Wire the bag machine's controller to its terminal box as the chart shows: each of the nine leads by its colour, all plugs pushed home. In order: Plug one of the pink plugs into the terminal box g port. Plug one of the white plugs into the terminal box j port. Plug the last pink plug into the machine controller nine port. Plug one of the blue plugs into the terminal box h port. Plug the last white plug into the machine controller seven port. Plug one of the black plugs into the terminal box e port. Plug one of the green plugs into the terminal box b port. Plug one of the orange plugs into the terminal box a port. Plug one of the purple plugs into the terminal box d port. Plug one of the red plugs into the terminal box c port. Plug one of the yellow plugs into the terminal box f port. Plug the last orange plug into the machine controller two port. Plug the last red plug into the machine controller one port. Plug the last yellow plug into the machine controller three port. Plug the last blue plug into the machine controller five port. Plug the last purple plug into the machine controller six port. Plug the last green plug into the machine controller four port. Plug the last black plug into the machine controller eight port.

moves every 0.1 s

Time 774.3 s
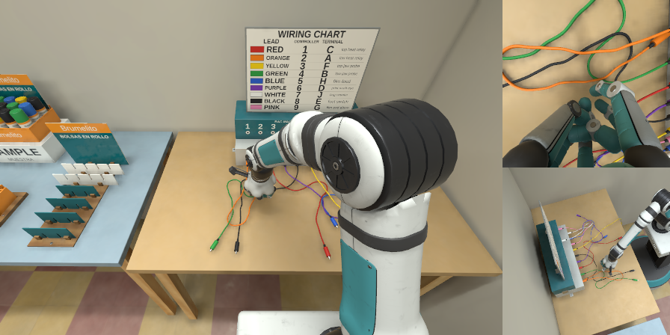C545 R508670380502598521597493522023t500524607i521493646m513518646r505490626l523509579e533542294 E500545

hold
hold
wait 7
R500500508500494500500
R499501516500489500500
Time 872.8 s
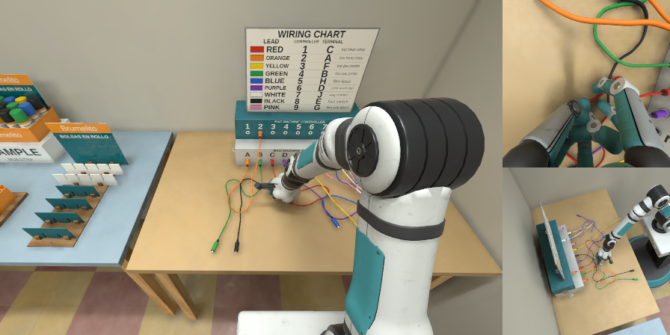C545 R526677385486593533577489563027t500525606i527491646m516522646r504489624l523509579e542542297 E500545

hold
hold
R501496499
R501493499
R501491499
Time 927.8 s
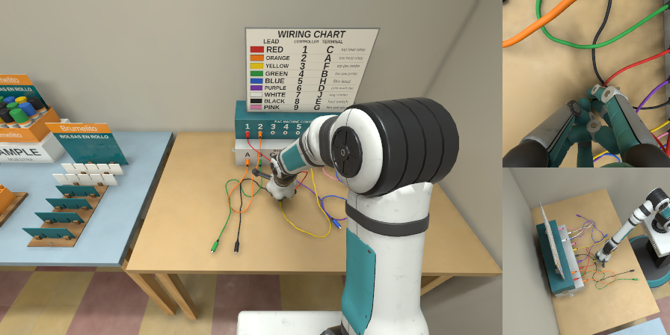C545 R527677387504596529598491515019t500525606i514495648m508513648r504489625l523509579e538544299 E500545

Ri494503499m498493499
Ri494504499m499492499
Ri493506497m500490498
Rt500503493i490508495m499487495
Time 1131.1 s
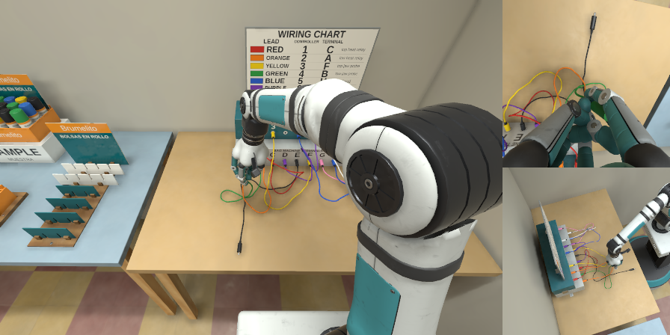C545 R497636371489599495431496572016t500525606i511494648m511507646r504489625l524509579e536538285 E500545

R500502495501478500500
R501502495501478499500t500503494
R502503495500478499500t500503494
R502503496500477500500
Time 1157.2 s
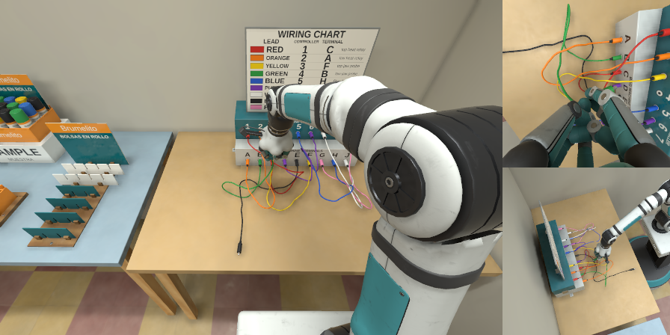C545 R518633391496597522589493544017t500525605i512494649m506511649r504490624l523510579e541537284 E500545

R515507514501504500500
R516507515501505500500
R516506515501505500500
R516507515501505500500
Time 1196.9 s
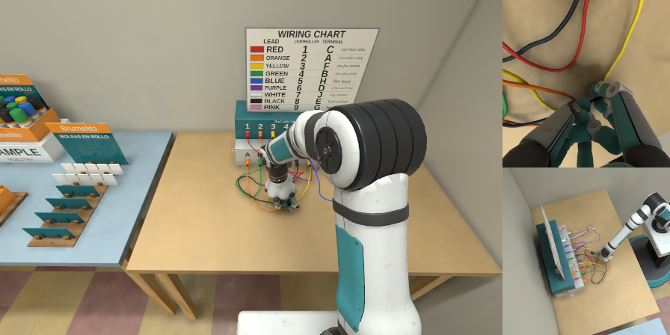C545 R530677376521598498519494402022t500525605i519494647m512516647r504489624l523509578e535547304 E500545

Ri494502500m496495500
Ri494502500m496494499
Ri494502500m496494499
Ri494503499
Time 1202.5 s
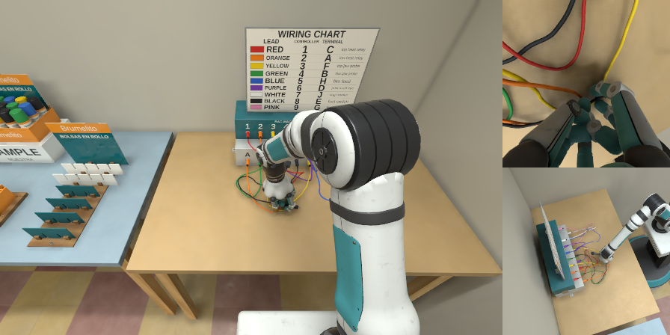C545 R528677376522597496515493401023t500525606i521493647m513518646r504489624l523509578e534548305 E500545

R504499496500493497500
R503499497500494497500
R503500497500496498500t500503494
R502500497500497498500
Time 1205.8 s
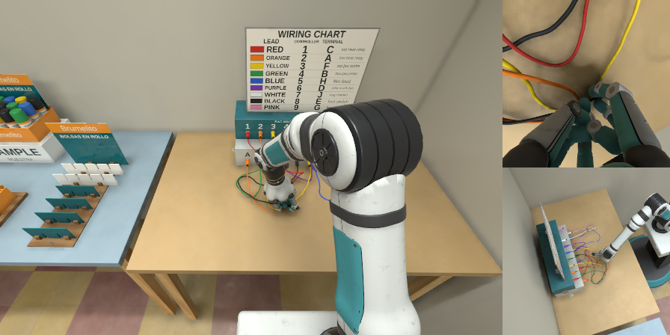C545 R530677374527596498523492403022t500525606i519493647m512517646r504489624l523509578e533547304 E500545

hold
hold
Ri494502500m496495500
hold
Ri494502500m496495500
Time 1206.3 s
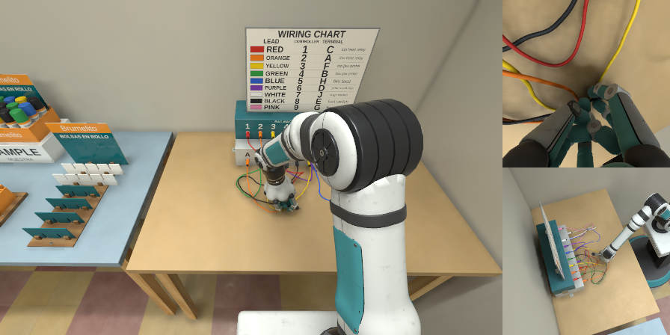C545 R530677374527596498523492403020t500525606i516494647m510515647r504489624l523509578e533547304 E500545

Ri494503500m496494499
Ri494504499m497494499
Ri495505499m498493499
Ri495506499m500492499
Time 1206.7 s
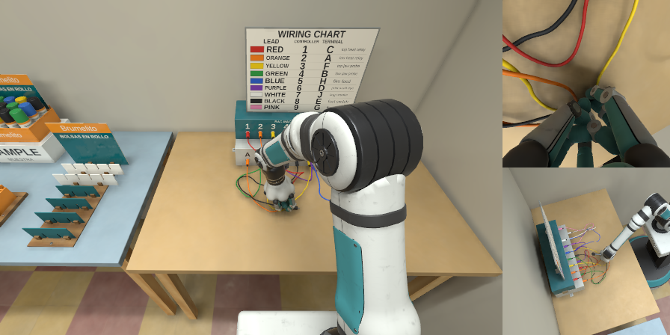C545 R530677374527596498523492403018t500525606i512494648m507513648r504489624l523509578e533547304 E500545

Ri495507498m502491499
Ri493509497m503489498
hold
hold
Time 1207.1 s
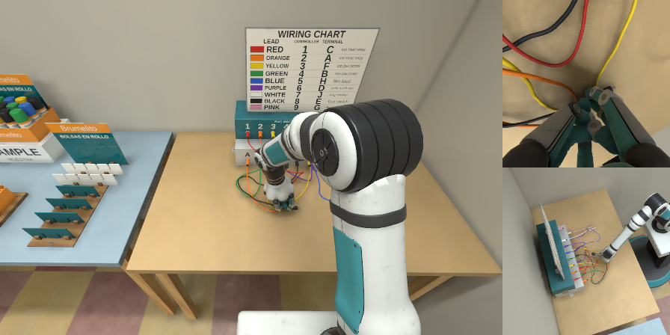C545 R530677374527596498523492403017t500525605i512495650m507512649r504490624l523510579e533547304 E500545

R501498499
R501497499t500503494i500502498m500496497
R501495499t500503494i503502499m501496497
R501492499t500503494i505503500m503495497
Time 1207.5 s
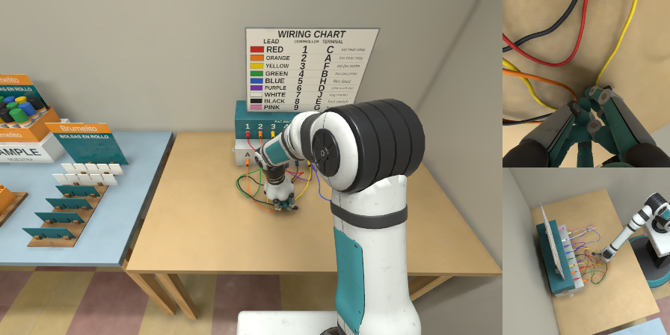C545 R530676374527596498523492403017t500525606i513494649m507512648r504489624l524509579e533546303 E500545

R501489499i503506499m502491496
R501487500t500503494i498509497m500488494
R501490500i494511495m497486493
R501494499
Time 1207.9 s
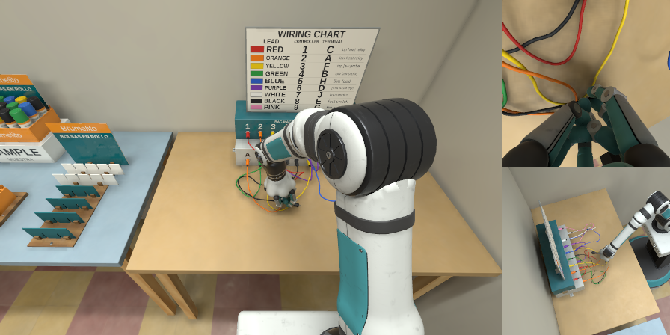C545 R530672375527596498523492403017t500525605i516494649m508510647r504489624l523510579e534545301 E500545

hold
Rt500503495m497497500
Rm497496500
Rm497494499
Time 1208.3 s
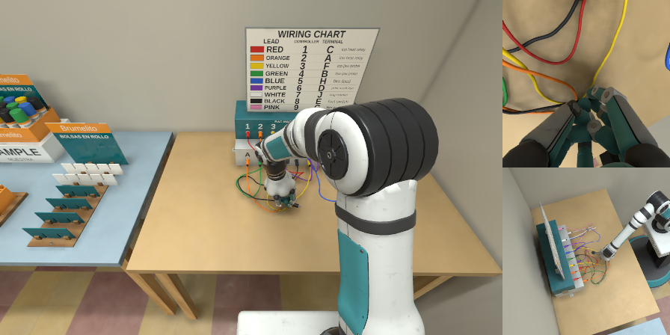C545 R530671374527596498523492403017t500525606i514496648m505512648r504489624l524509579e534545300 E500545

Rm499490496
Rt500503494m501486494
Rm504488495
hold
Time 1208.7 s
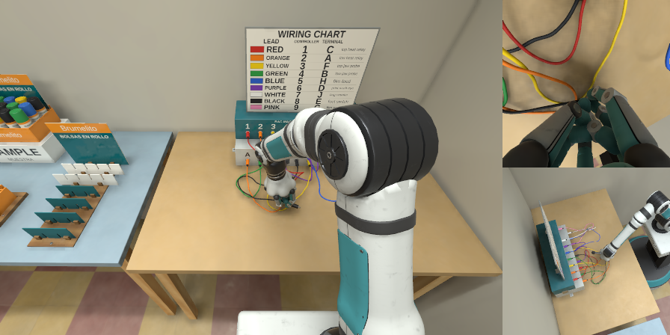C545 R530671374527596498523492403016t500525605i514497648m503511648r504489624l523510579e534545300 E500545

hold
R499494497500504500500
R496489494500509501500
R494487493500511502500
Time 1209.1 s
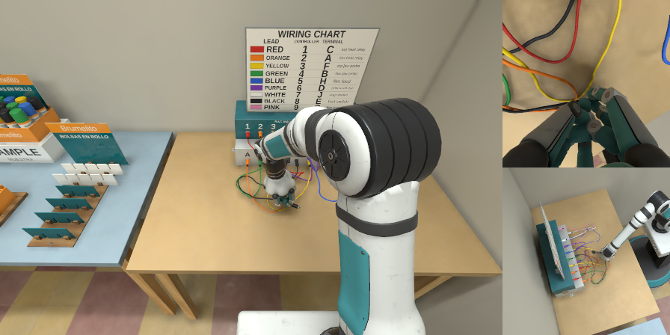C545 R529669373526596497517492402016t500525604i515496648m504511648r504489624l523510579e534544299 E500545

R493486494500512502500
R492486495500512502500
R490486495501511502500
R490485495501511502500
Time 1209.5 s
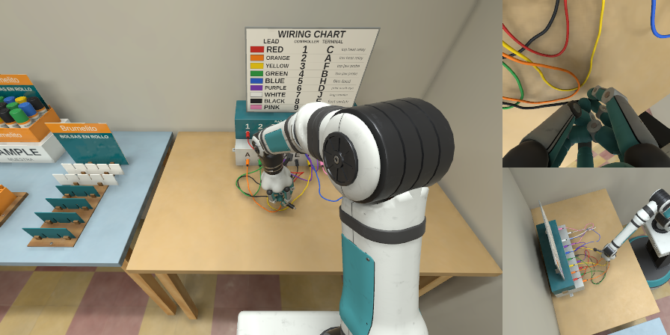C545 R525663371523597493500493400016t500525605i515496648m504511648r504489624l524510579e534543296 E500545

R490485495500511502500
R490486496500511502500
R490486496501511502500
R490486497501511502500
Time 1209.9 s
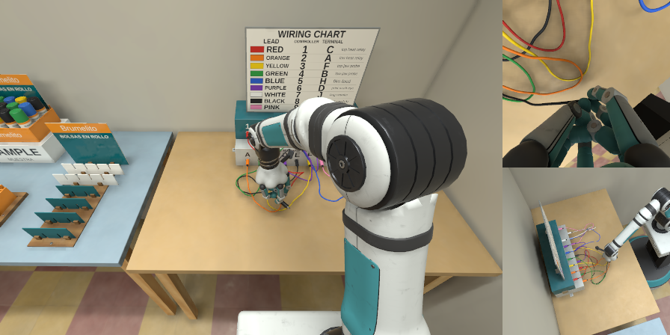C545 R520657370519598491483494402016t500525604i515496648m504511648r504490624l523510579e535541293 E500545

R490487497501511502500
R489487498501512502500
R490487498501512502500
R490488499500512502500
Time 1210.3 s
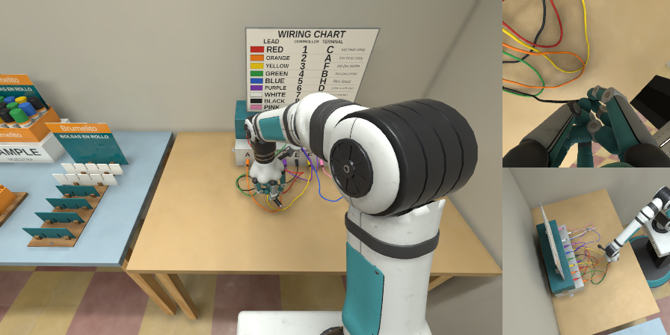C545 R515652369514598489466495406016t500525606i515496648m504511648r504489624l524509579e535540291 E500545

R490488499501512502500
R491489500501513501500
R491489500501513501500
R490489500501513501500
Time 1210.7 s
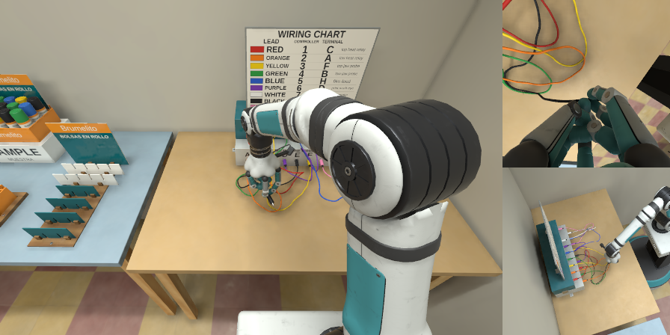C545 R510647369510599488448495414016t500525604i515496648m504511648r504489624l523510579e534540290 E500545

R490488500501513502500
R491488500501513502500
R491489500501513501500
R491490500501512501500
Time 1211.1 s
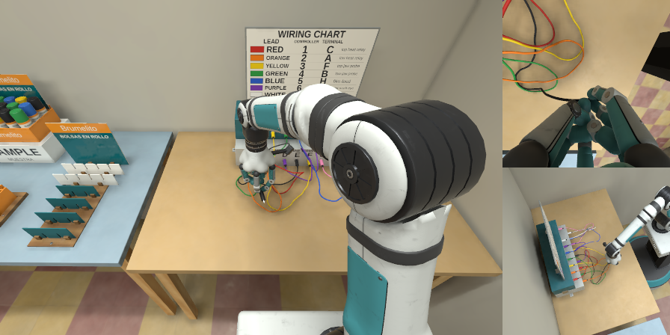C545 R505642370506599488432495426016t500525606i515496648m504511648r504489624l524509579e534540289 E500545

R493491500501510501500
R497494499
hold
R501499499500500500500
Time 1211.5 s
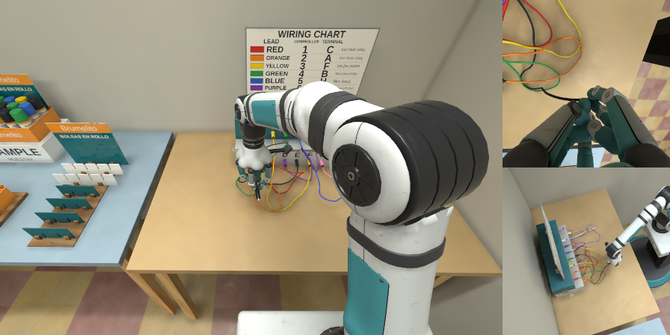C545 R503640370505599489426496433016t500525605i515496648m504511648r504489624l524510579e534539289 E500545

hold
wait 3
R500498500500508500500
R499496500500517500500
R499495500500521500500
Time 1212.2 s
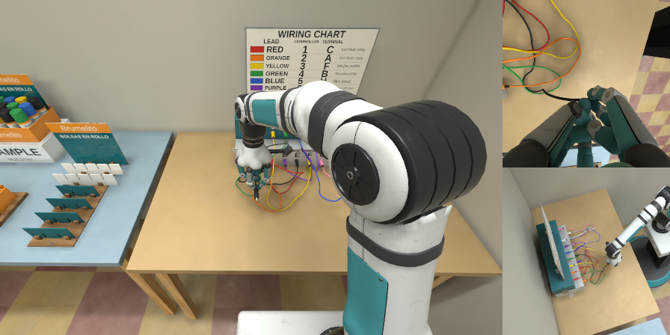C545 R503640370503599488418496443016t500525605i515496648m504511648r504489624l523510579e534539289 E500545

R499494500500522500500
R499494500500523500500
R499495499500523500500
R499495499500522500500
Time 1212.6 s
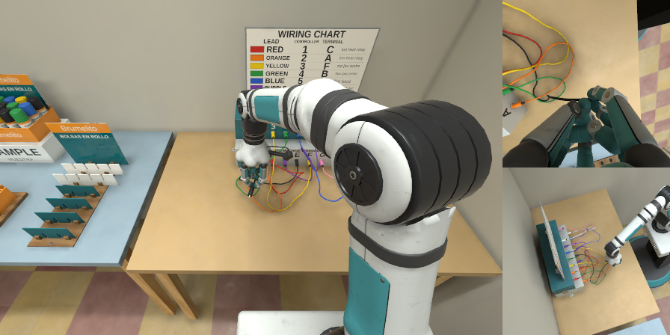C545 R501638370499599488404496474016t500525604i515496648m504511648r504489624l523510579e535539288 E500545

R498494499500522500500
R498494499500523500500
R499494499500523500500
R499495499500522501500
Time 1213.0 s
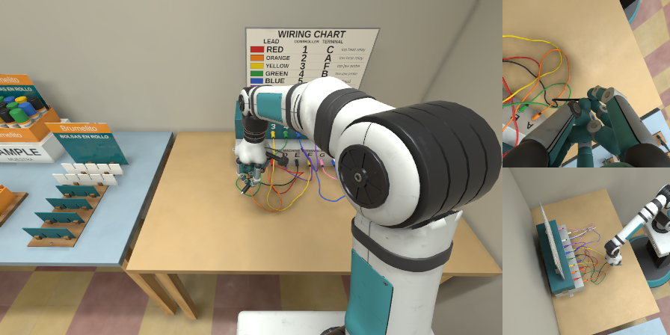C545 R500636370495599489400496508016t500525605i515496648m504511648r504489624l523510579e536539287 E500545

R499495499500522501500
R500495499500523500500
R500495499500523500500
R500495500500523500500
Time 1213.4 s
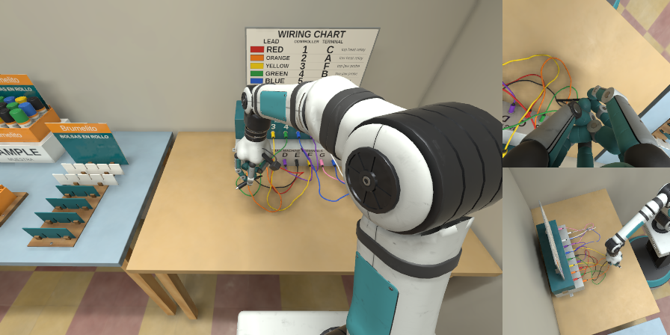C545 R499634370491599491409496542016t500525604i515496648m504511648r504489624l523510579e537538285 E500545

R501496501500523501500
R501496501500523501500
R502496501500523500500
R502497501500523500500
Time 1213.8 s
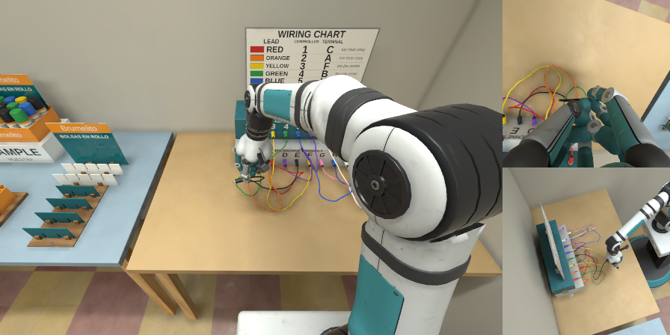C545 R499632372488599494430496571016t500525606i515496648m504511648r504489624l524509579e537537284 E500545

R503497501500523501500
R503497501500523501500
R503497502500522501500
R503498503500522501500
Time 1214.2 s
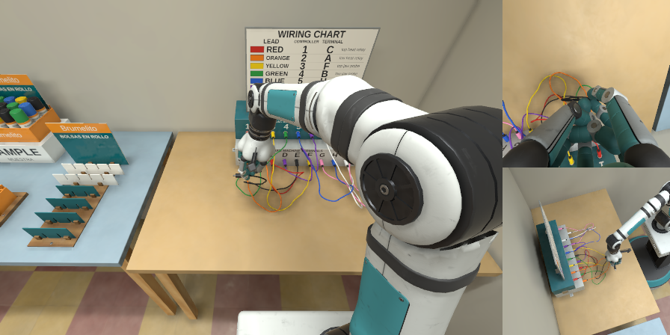C545 R500632373486599499458495591016t500525604i515496648m504511648r504489624l523510579e538537282 E500545

R503498503500523501500
R503498502500523501500
R503497501500522501500
R502497502500522501500
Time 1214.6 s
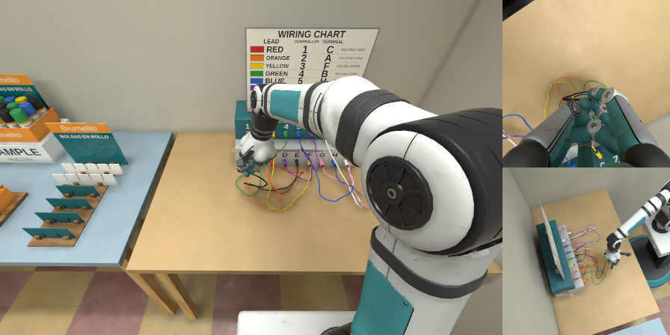C545 R501631374485599503492495600016t500525606i515496648m504511648r504489624l524509579e539536280 E500545

R502497503500522500500
R501498502501521500500
R501498502501518501500
R501498500500510501500
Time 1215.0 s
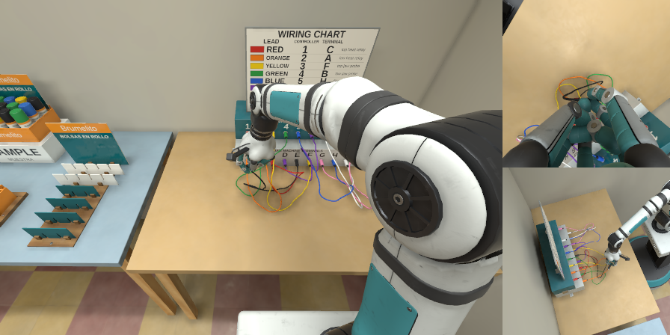C545 R501631376486599508523495597016t500525605i515496648m504511648r504489624l523510579e539536279 E500545

hold
hold
hold
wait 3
Ri495500497m506500499
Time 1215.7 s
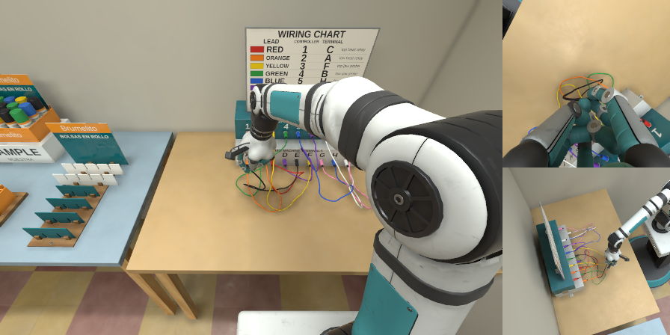C545 R501631376486599508526495597016t500525605i515496648m504511648r504489624l523510579e539536279 E500545

Ri492500496m510501500
Rt500503495i490500494m512499500
Ri489502494m511497499
Ri492504495m504494498
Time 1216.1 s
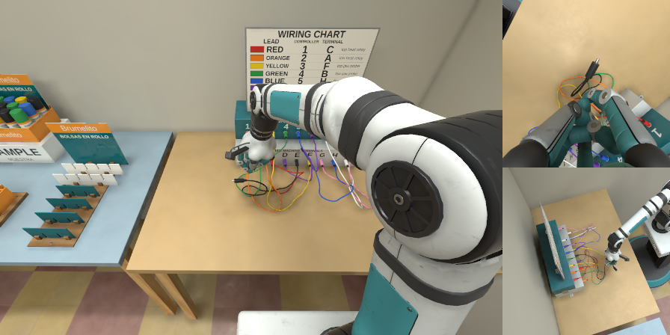C545 R501631376486599508526495597021t500525605i505496643m516510647r504489624l523510579e539536279 E500545

Rt500503494i502502501m495498499
Ri506500503m492500500
Ri507499504m492501500
hold
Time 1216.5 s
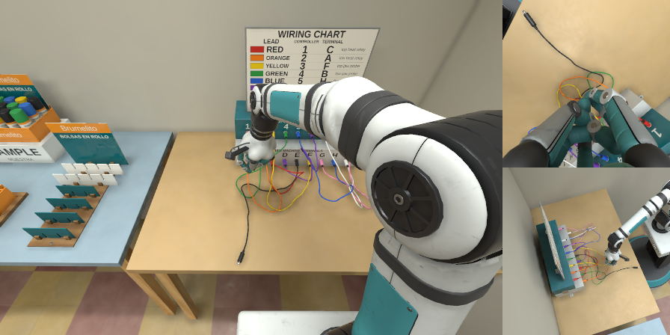C545 R501631376486599508526495597018t500525605i509496645m509510647r504489624l524510579e539536279 E500545

Rt500503494
Rt500503494
hold
R501500498500499500500t500503494
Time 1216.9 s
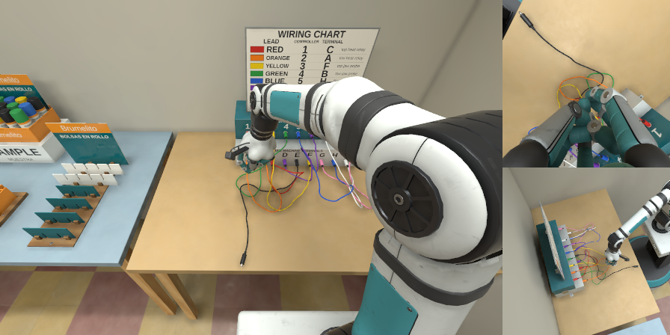C545 R501631376486599508525495597017t500525604i511496646m508510647r504489624l523510579e539536279 E500545

R501504494500493500500
R500509489501485500500
R498513484501477501500
R497517481500472501500t500503495
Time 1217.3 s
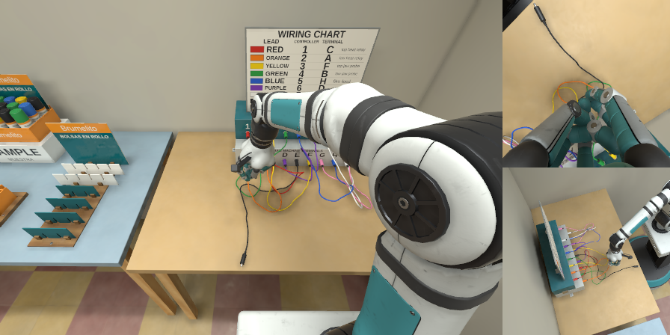C545 R500636371484599505499495600017t500525606i511496646m508510647r504489624l524509578e540536278 E500545

R496519479500469501500
R496519479500468501500
R496519479500468501500t500503494
R495520479500468501500
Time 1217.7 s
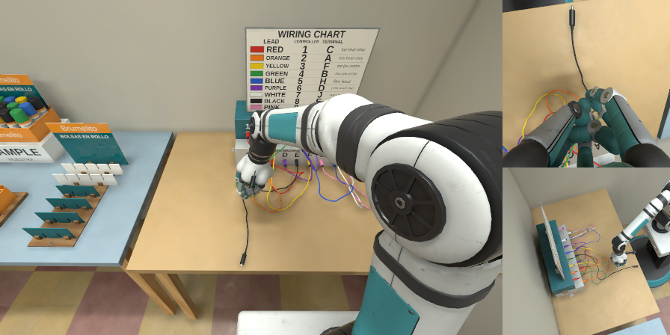C545 R498645362482598497452494588017t500525605i511496646m508510647r504489624l523510579e539536278 E500545

R494520478500468501500
R494519478500468501500
R494519478500468501500t500503495
R493520478499467501500
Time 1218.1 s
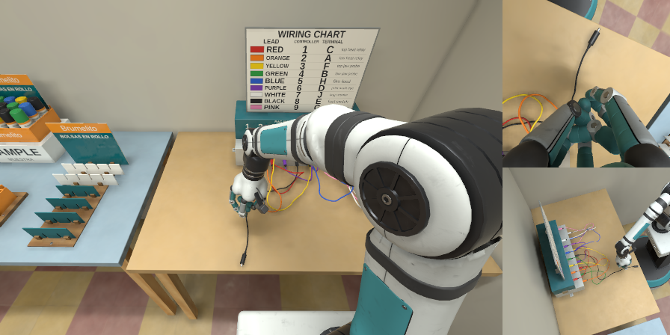C545 R495654352485598488417494555017t500525605i511496646m508510647r504489624l523509579e537536280 E500545

R492519478499467500500
R493519478500469500500t500503494
R493517479500472501500
R494515481499475501500
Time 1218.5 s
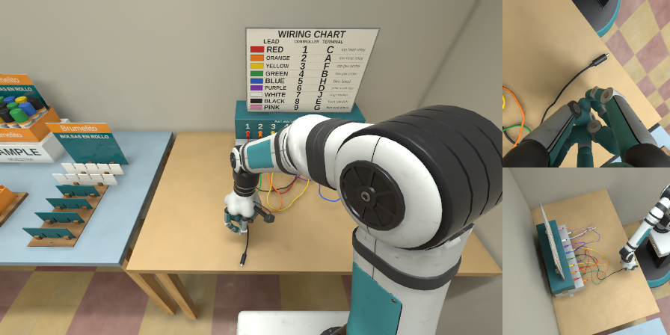C545 R491662343491598482401493512017t500525605i511496646m508510647r504489624l523510579e534537283 E500545

R496512486499480500500
R497507491500487500500t500503495
R499503494500493500500
hold
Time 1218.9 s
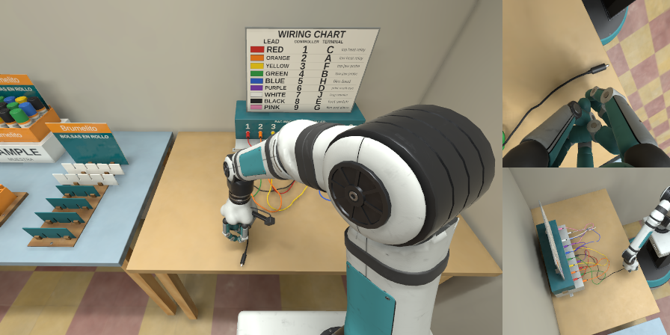C545 R490665339495598480400494494017t500525605i511496646m508510647r504490624l523510579e532538284 E500545

R501499499t500503494
Rt500503494
hold
Rt500503494
Rt500503494i507499500m504506500
Rt500503494
Ri506498500
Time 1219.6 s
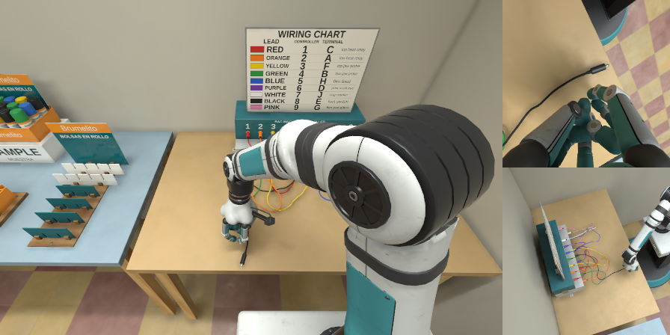C545 R490665339495598480400494495020t500525604i516495646m511514646r504489624l523510579e532538284 E500545

Rt500503494i506498500m504506500
Ri506498500m504506500
Ri507498500m504506500
Ri508497501m504505500
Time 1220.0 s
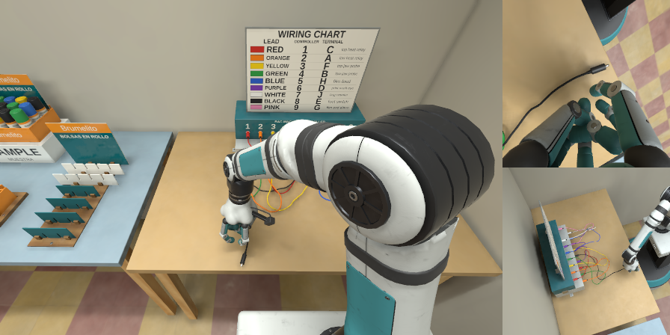C545 R490665339495598480400494495025t500525605i523493646m515520646r504489624l524510579e532538284 E500545

Rt500503494
Rt500503495
Ri501500500
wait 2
R506507496497500501500
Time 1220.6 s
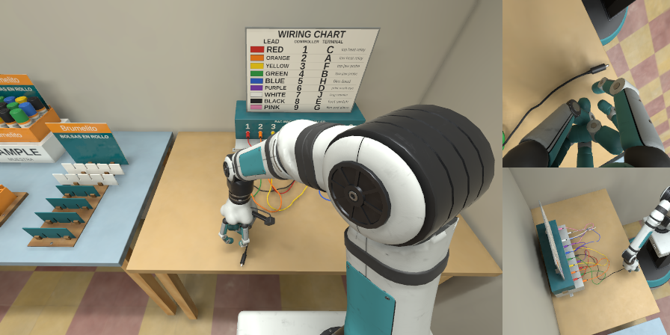C545 R490665339495598480400494495027t500525607i527491647m517523646r504489624l524509578e532538284 E500545

R512515492494500502500
R514520491493500502500
R513521491493500502500t500503494
R508519492495500502500
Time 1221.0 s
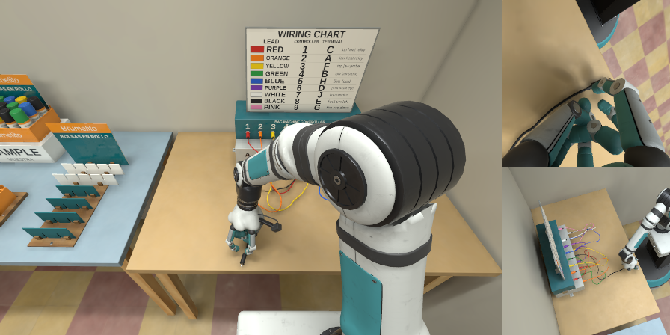C545 R495673336492595470401490496027t500525605i527491647m517523646r504489624l523509578e531541290 E500545

R504515495t500503494
R501509496
R500505496t500503494
R500501496
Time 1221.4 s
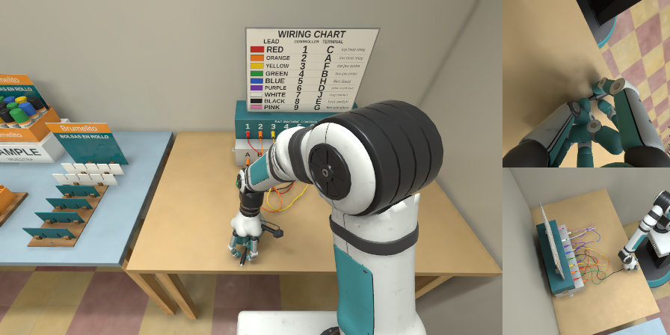C545 R495678334491595469401489496027t500525607i527491647m517523646r504489624l524509578e529542293 E500545

R500499496
hold
hold
hold
R501500499
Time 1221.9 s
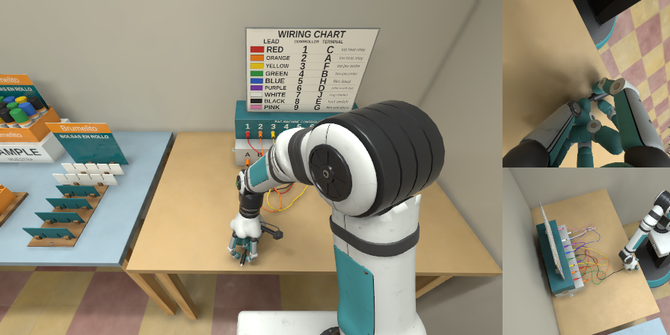C545 R495678333491595469401489496027t500525606i527491647m517523646r504489624l523509578e529542293 E500545

R502500499
hold
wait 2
Ri494502501m496495500
Rm496495501
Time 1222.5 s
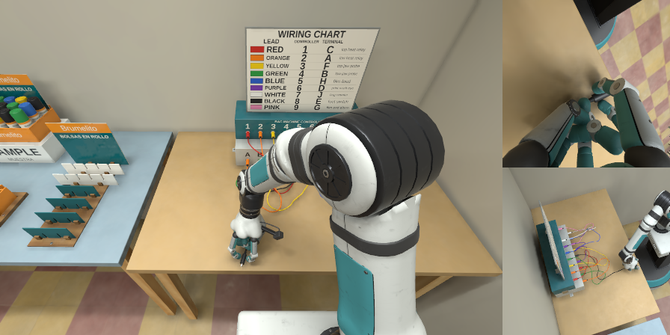C545 R495679333491595469401489496027t500524607i526492647m516522646r504489624l524509578e530542293 E500545

Ri494502501m496495501
Ri494502500m496495500
Ri494502500m496495500
Ri494502500m496495500
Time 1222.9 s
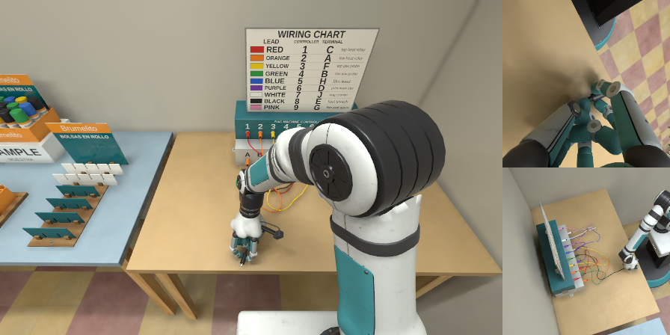C545 R495678333491594468401490496022t500525605i524492649m512517648r504489624l523509578e529542293 E500545

Ri494502500m496494500
Ri494502500
Ri494503500m497494499
Rm497494499
